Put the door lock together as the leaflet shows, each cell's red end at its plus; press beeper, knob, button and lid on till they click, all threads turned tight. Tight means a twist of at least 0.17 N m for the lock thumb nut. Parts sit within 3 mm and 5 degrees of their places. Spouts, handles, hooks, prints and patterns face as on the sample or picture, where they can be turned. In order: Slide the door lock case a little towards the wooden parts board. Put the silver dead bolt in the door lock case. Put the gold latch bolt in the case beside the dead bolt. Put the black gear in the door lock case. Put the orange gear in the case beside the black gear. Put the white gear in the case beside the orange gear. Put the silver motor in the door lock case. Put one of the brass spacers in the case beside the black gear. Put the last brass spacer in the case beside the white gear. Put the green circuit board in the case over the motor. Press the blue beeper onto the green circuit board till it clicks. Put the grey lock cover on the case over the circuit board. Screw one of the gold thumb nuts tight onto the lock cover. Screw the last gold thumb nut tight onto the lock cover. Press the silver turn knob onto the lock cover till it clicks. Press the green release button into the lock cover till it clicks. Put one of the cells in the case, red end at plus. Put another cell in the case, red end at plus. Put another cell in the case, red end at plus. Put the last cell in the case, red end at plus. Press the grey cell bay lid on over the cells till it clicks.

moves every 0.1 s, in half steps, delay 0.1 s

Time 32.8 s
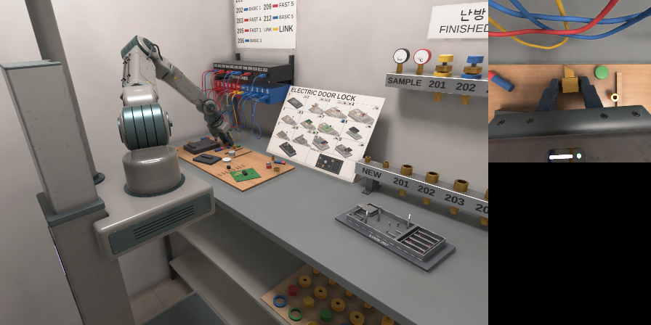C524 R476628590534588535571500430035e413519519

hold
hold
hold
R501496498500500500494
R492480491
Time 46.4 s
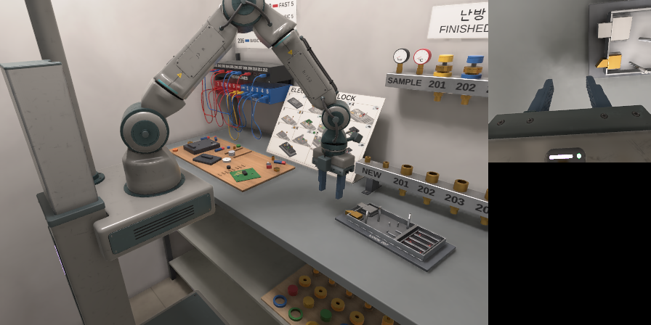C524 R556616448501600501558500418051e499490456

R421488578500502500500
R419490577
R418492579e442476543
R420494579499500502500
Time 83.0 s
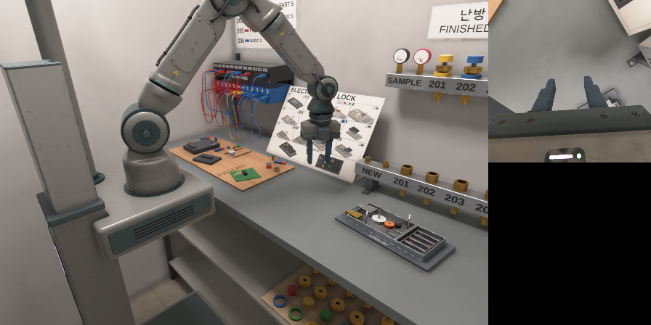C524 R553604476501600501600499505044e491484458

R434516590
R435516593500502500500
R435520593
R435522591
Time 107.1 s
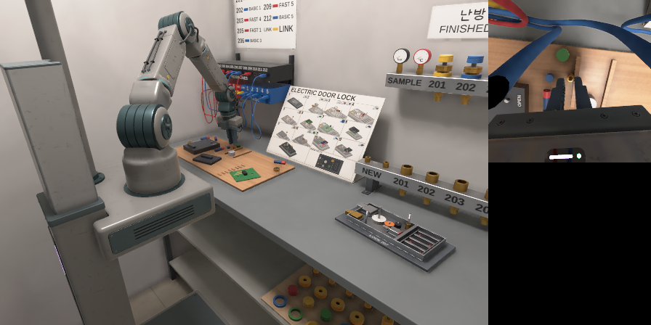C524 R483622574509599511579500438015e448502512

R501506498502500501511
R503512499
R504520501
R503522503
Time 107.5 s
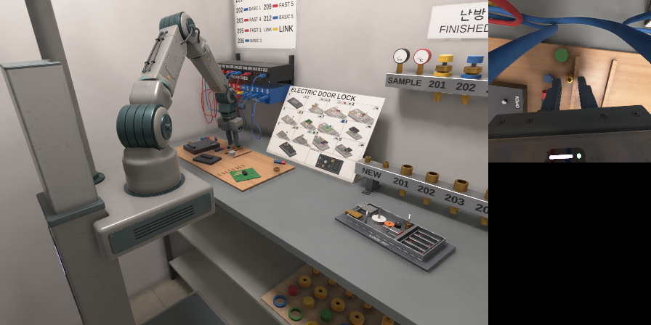C524 R483624574508599512579501438026e449504512

R502518501
R500510500
R500504500
hold
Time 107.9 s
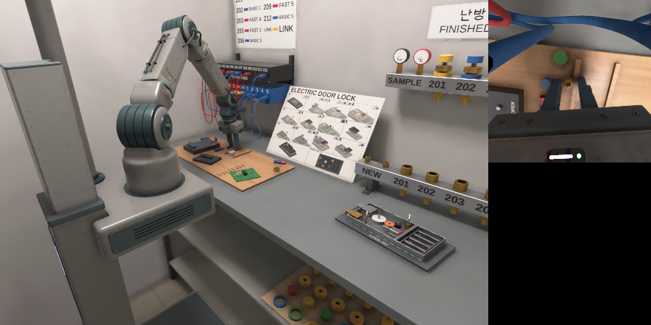C524 R484627574508599512578501438026e450505513

hold
hold
R500500500499500502483
hold
hold
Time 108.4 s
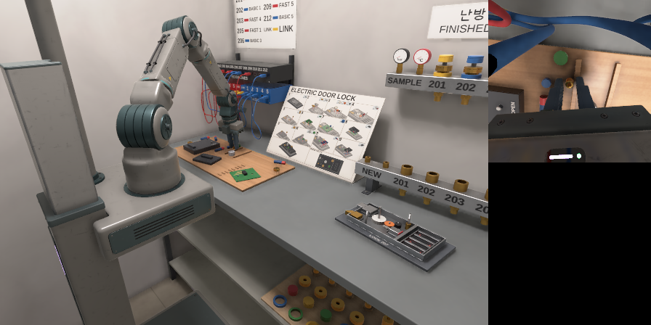C524 R484627574508599511578501438011e450505514

hold
R499488497
R501468492500500500497
R511450472500502500500
R530448440500504500500
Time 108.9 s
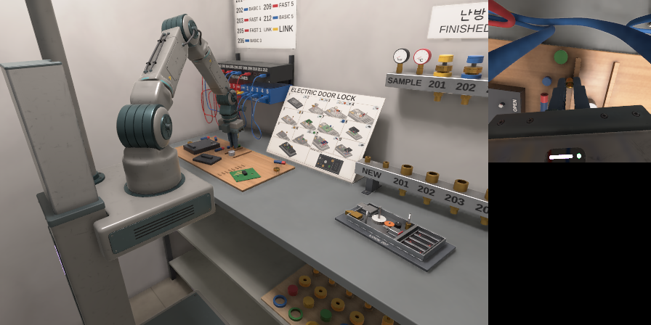C524 R484623573508599511578501438011e450501510

R548454417500504500500
R557464407500504500500
R558474405498506499500
R558480405498506499500
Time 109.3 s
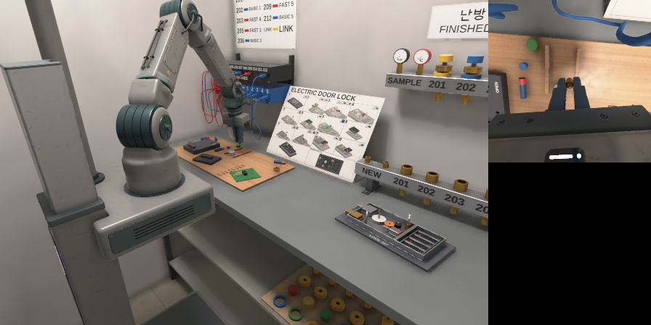C524 R494614556508599512576501436011e456490499

R558482403500506500500
R560484404500506500500
R560486404
R559488406498504499500
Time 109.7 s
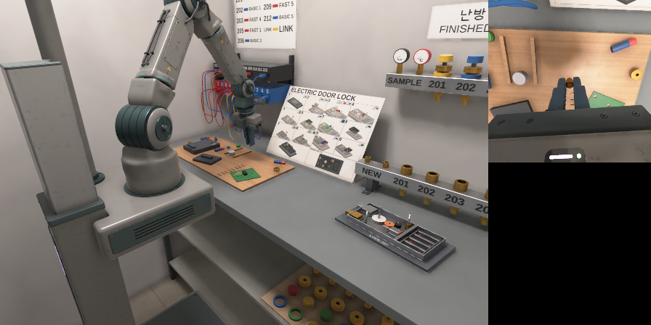C524 R506610535509599511574501432011e463483487

R560490404500506500500
R562490404500506500500
R562490404498506499500e531488455
R560492404498506499500e528492459
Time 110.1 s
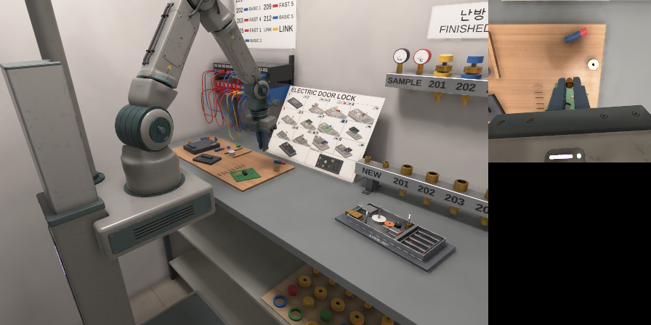C524 R517609518510599511571501430011e469480479

R559494406500506500500
R562494404500506500500
R562496404500506500500
R562496404498506499500
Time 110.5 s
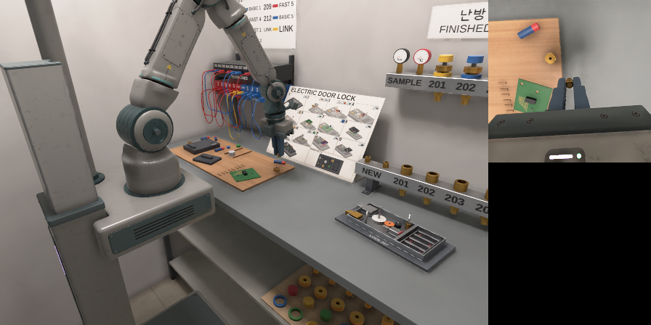C524 R532607495510599510568500427011e478479466

R562496404498506499500
R562498404500504500500
R562498404500504500500
R562500404500506500500
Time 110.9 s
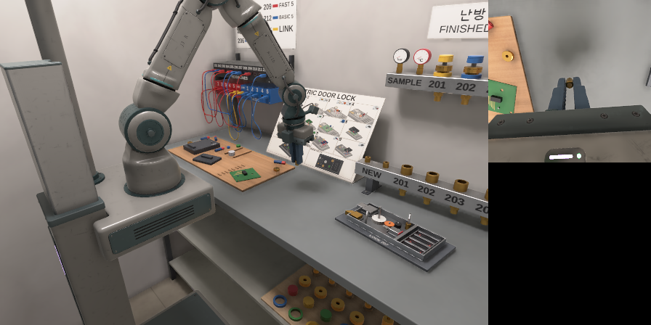C524 R545606474510599509565500424011e485480456

R561500406500506500500
R561500406500506500500
R562502404499506497500
R562504404499506497500
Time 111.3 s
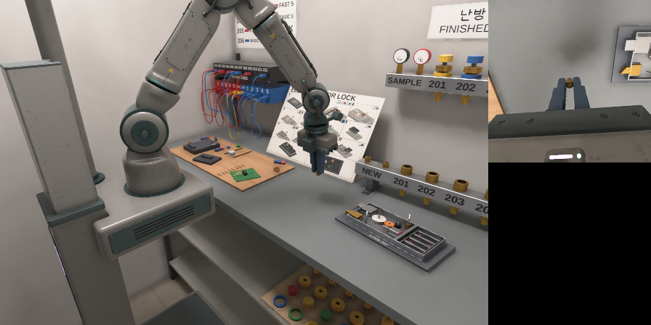C524 R558606454511599509562500422011e493483447

R561506406500506500500e541528463
R564508405500506500500e541532463
R561510408e542536459
R558514411501504498500e541538458
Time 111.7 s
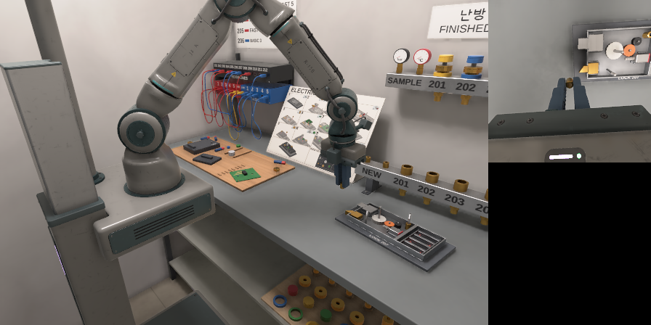C524 R571608434511599508559500419011e502490438

R546518429501504498500e536536465
R529522455498504499500e526528477
R515518480e516518488
Re508508496
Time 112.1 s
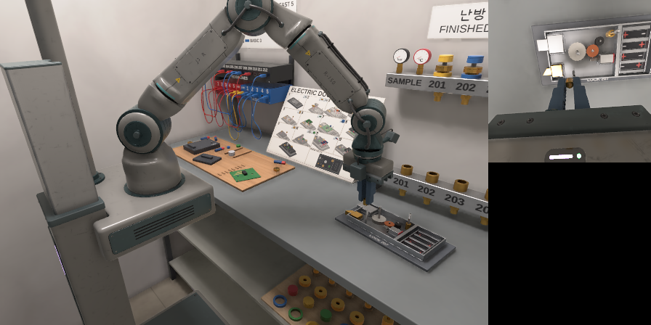C524 R579612421512599508557500418011e508496432

hold
hold
hold
hold
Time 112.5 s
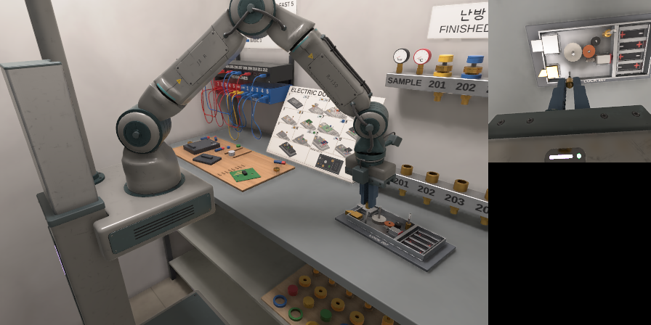C524 R579612420512599507557499418011e508496432

hold
R500502500503500499500
R500504500
R500508500
R500510500
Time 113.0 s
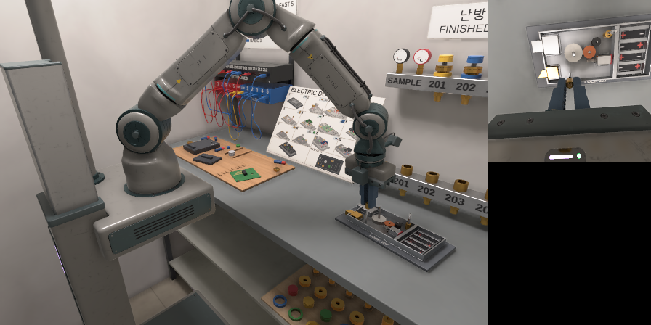C524 R579613421513599508557500418011e508496432

R500512500
R501512498
R500512500
R500512500
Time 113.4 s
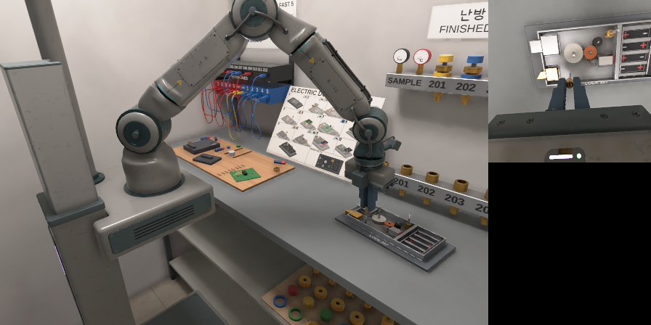C524 R579616421513599508557500418011e509498431

R498510499
R498510499
R500512500
R500512500
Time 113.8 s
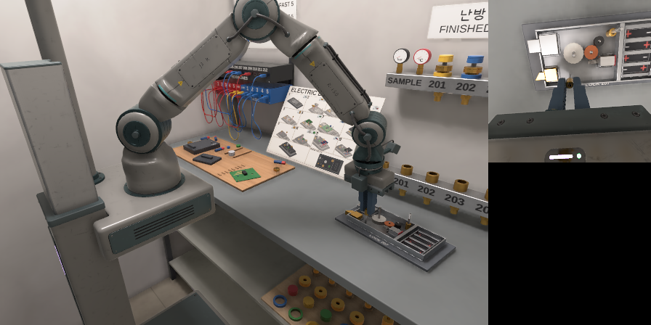C524 R579618420513599508557500418011e510499431

R500512500
R500512500
R499512502
R499510502
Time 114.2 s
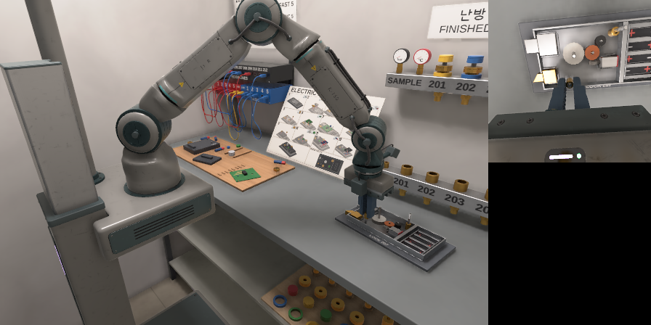C524 R579621420513599508557500418011e511500430

R500510500
R500512500
R500512500
R500512500
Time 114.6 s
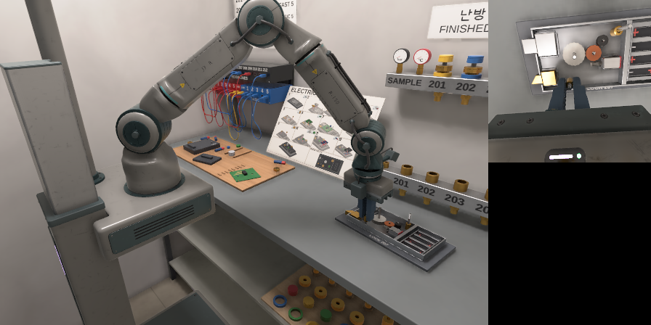C524 R579623420513599508557500418011e512502430

R500512500
R500512500
R500510500
R500506500
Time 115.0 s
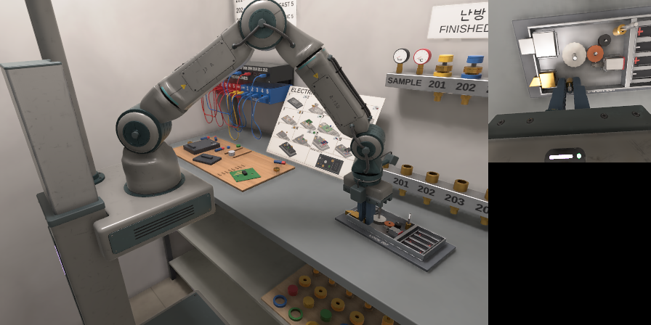C524 R579626420513599508557500418011e513503430

hold
hold
R500500500500500500510
hold
hold
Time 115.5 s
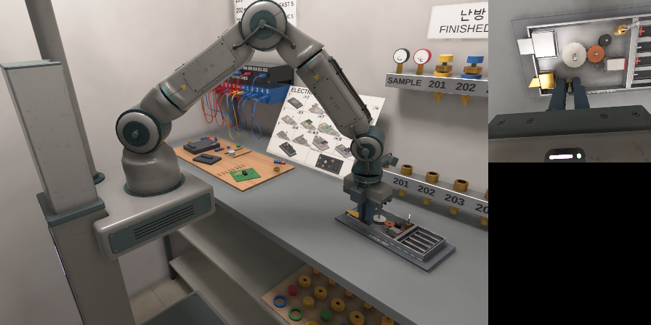C524 R579626420513599508557500418021e513504430

hold
R500498500
R500480500
R500454500
R494422505
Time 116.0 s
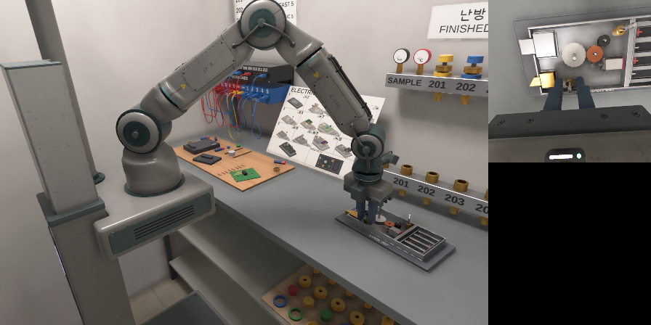C524 R579622420513599508557500418021e512501430

R488404511
R469414532499502502500
R444438558499506504500
R428464576498506506500
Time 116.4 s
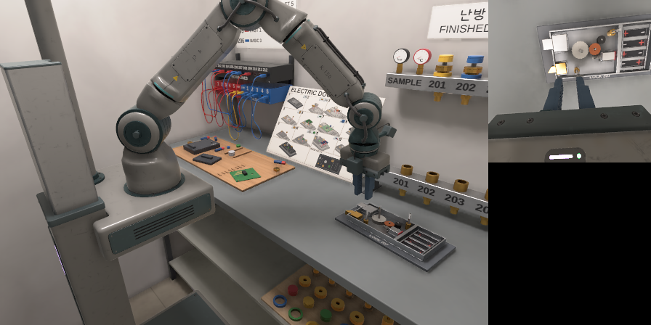C524 R573605427512599508555500417021e501489436

R421478582499506504500
R421490582499506504500
R421496582499508504500e450470551
R421500582498506506500
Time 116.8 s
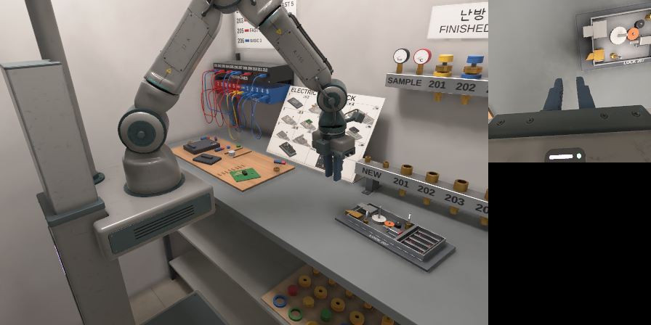C524 R557602444510599506551500414021e489480446

R419502583498506506500
R419506581499506504500
R421508582499508504500
R421512582498508506500
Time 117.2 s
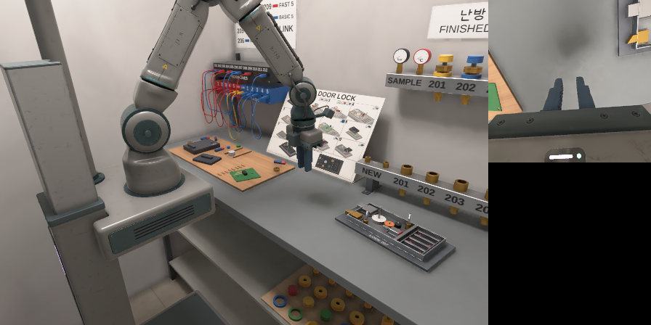C524 R542603460508600505547501412021e482477453

R421514582499506504500
R420516579499506504500
R422516580499506504500
R424520581499506504500
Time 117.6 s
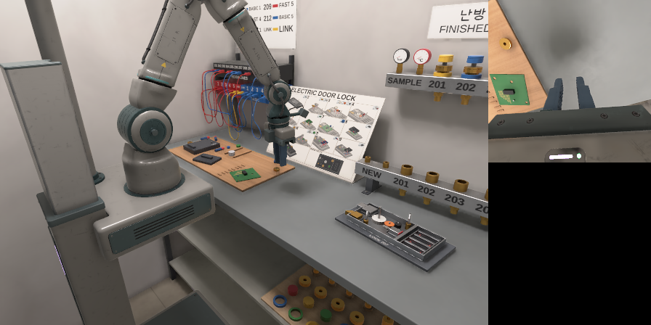C524 R523606479505600503542501409021e472475464

R424524581499506504500
R422528580497506503500
R425532579497506503500
R428538574499506504500
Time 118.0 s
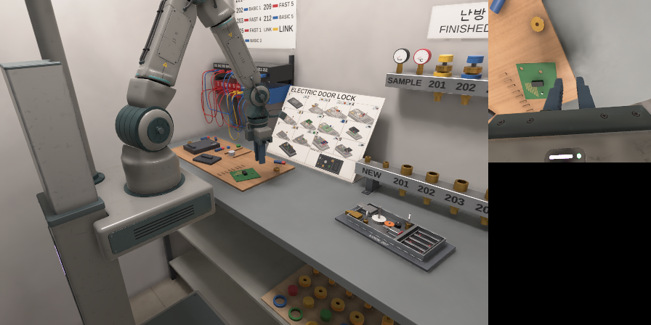C524 R509611495503600501539500408021e468476472

R434544567499506504500
R453544548
R474540529499502502500
R490524512
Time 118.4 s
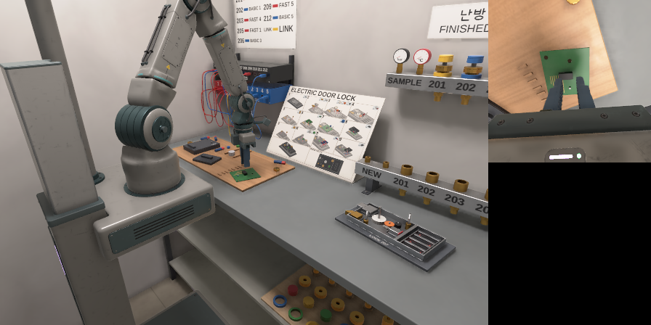C524 R497621508501600500535500406021e465483485

R497510503
hold
hold
hold
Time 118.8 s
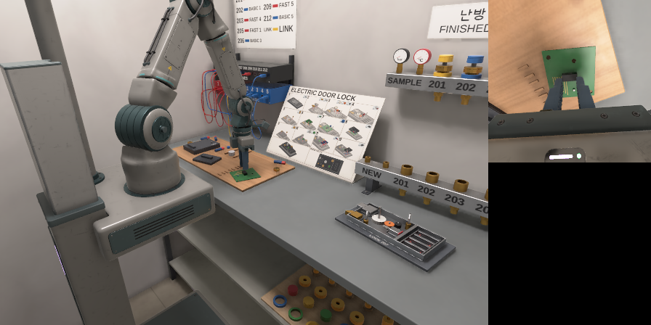C524 R496622508500600500535500406021e466484486

hold
R500500500500500500519
hold
hold
hold
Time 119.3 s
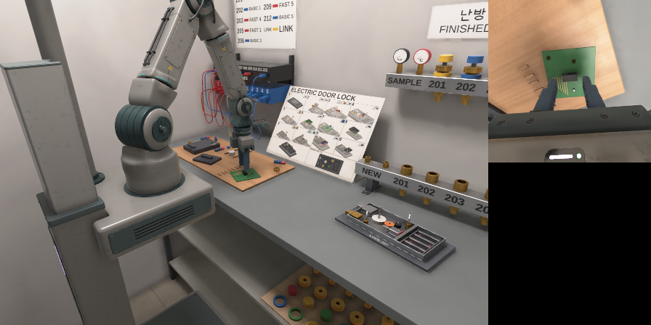C524 R496622508500600500535500406040e466484486

R501506498
R502520501
R502532501502500501500
R500530500
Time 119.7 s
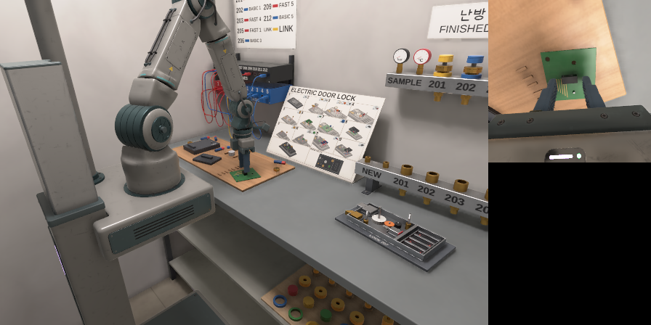C524 R497626508500600501535500406040e469486488

R501520498
hold
hold
hold
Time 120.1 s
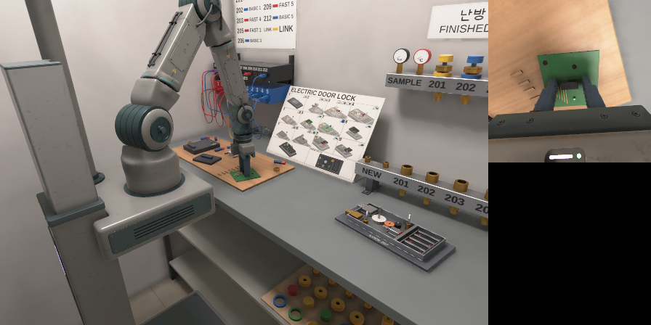C524 R497629508500600501535501406040e471488489

R500500500500500500480
hold
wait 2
R500498500
R504484495500498500500
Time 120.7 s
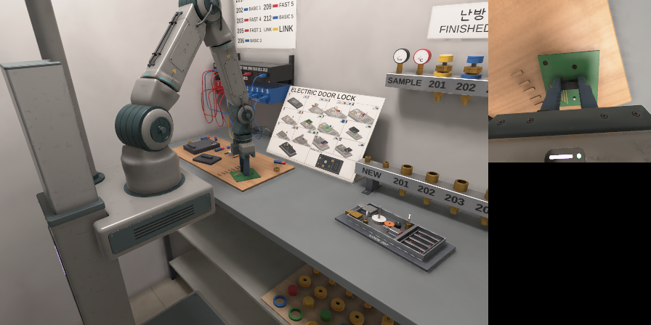C524 R497629508500600501535501406026e471488489

R512464487500494500500
R536450467500480500500
R561448442500466500500
R579456424500458500500
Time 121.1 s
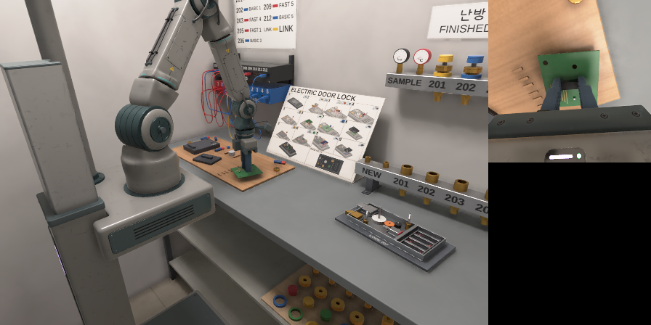C524 R502621503500600501544501410026e471482479

R584464420500454500500e535484436
R586472420498452499500
R587478419498452499500
R587482417500452500500
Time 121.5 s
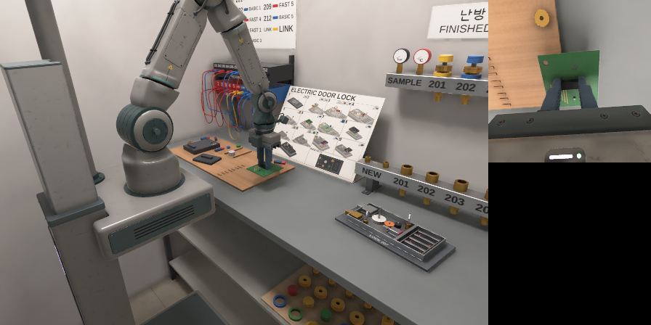C524 R519614486500600501571500430026e479479466

R587484417500450500500
R589486417500450500500
R589488417500450500500
R589490417500452500500
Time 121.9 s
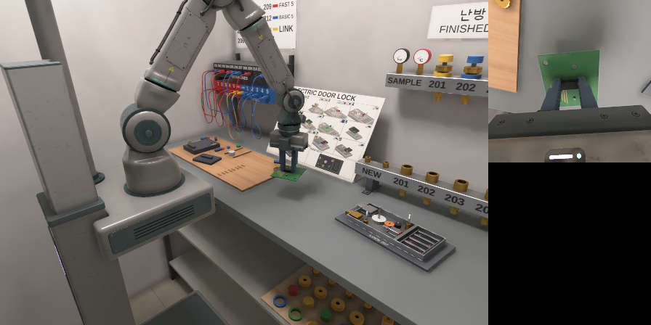C524 R536611471500600501590500456026e487480456

R589490417501452498500
R589492417501450498500
R589494417499450497500
R589496417498450499500
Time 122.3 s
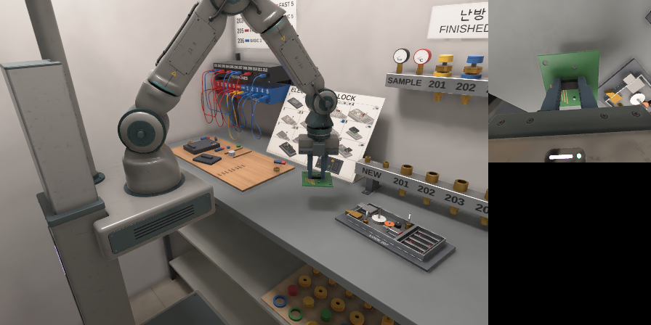C524 R557609450500600501600500494026e498487440

R589498417500450500500
R590502415500452500500
R589504417501452498500
R584508422501452498500
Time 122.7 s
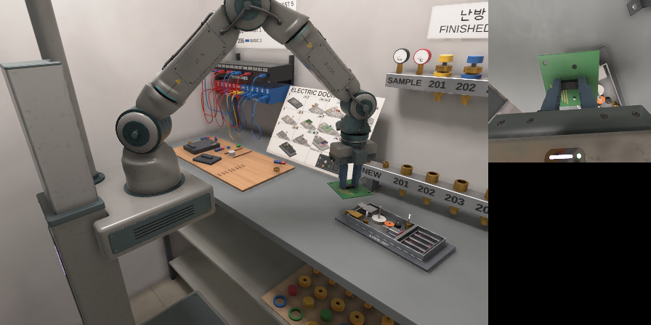C524 R573608435500600500597500525026e505494430

R578514426501456498500
R560520444500468500500
R536522467498480499500
R514514488
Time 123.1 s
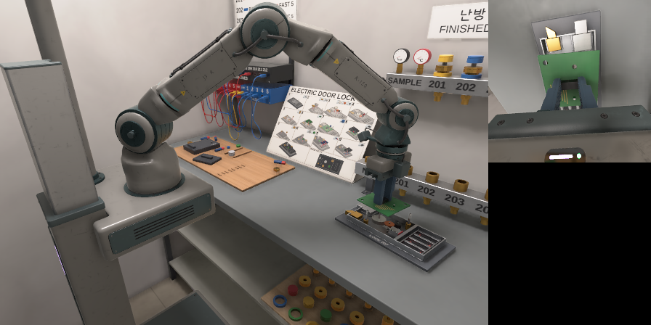C524 R590612418500600500584500555026e515508418

hold
R500500500
hold
hold
hold
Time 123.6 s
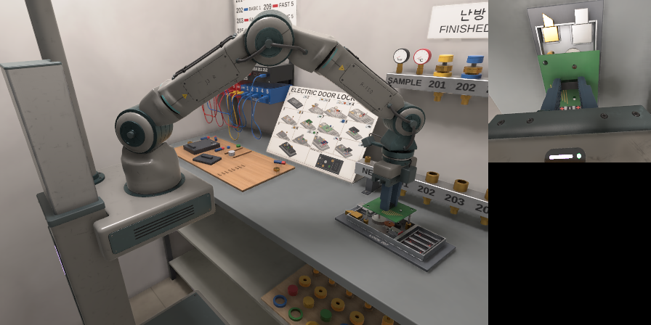C524 R591613418500600500583500556026e515509418

hold
R500502500
R500506500
R500508500
R500510500
R499512502
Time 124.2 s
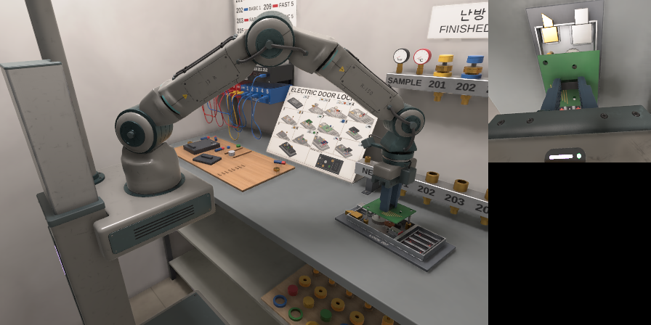C524 R591614418500600500583500556026e516510418

R499512502
R500510500
R500514500502500501500
R500514500
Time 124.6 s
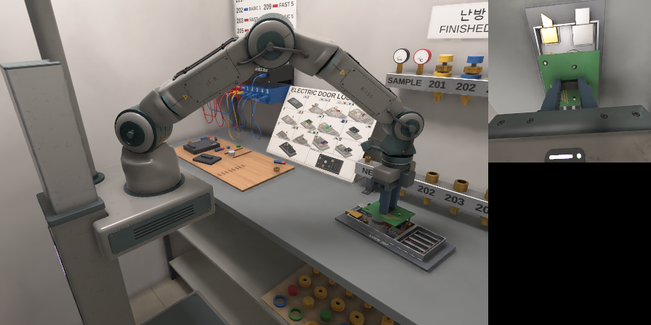C524 R591617418500600500583500556026e517511418

R500510500
R500510500
R502512501
R500512500
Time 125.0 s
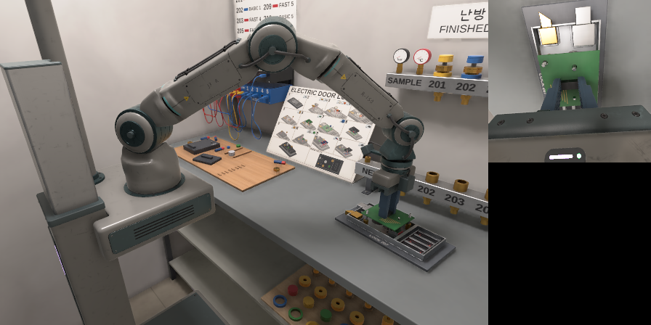C524 R591619418500600501583500556026e517512418

R499510502
R499510502
R500510500
R500512500
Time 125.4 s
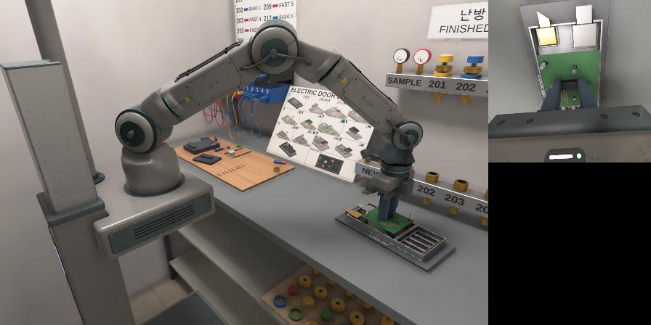C524 R591622418500600500583500556026e518514418

hold
hold
hold
R500502500500500500510
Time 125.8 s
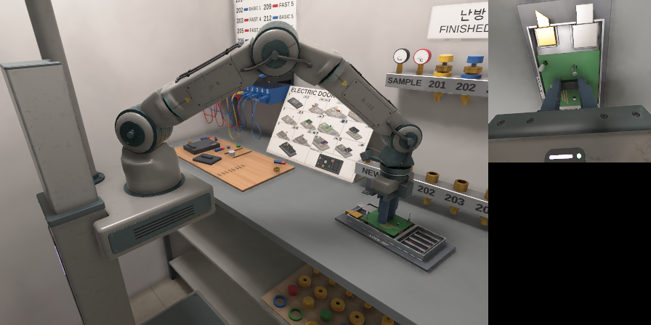C524 R591623418500600500583500556026e518514418

hold
hold
hold
R500498500
